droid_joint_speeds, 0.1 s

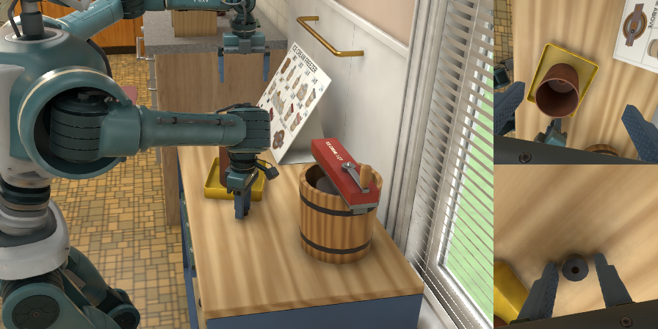R joints 79 2 -114 68 -91 63 -64, 468 19 16, -1 0 -100, -74 -68 0, 41. L joints 107 32 -108 64 -73 89 -83, 584 244 290, 0 0 -100, 92 -39 0, 110. Torso joints 412. Base. Camera -91 -1069 786, 41 79 -46, 89 -46 1

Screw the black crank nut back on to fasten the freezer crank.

[0.00, -0.01, 0.00, -0.02, 0.01, 0.01, -0.01, 0.99, 0.00, 0.00, 0.00, 0.00, 0.00, 0.00, 0.00, 0.00, 0.000, 0.000, 0.000, 0.00]
